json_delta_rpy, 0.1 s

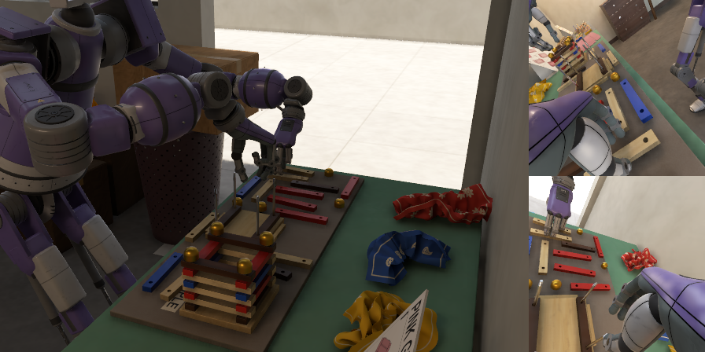R 503 -19 178, 0 -2 -100, 63 78 -1, 27, tips 15 26 124, 23 68 126, 7 68 126, -10 40 66. L 434 342 47, 0 0 -100, -3 100 0, 28, tips 15 -25 125, 24 -69 125, 6 -68 125, -10 -40 66. Base. Camera 922 -1007 634, -34 85 -39, 93 37 1

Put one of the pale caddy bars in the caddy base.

{"right": {"position": {"x": 11.6, "y": -7.7, "z": -3.4}, "rotation": {"roll": 0.3, "pitch": 0.4, "yaw": 6.4}}}
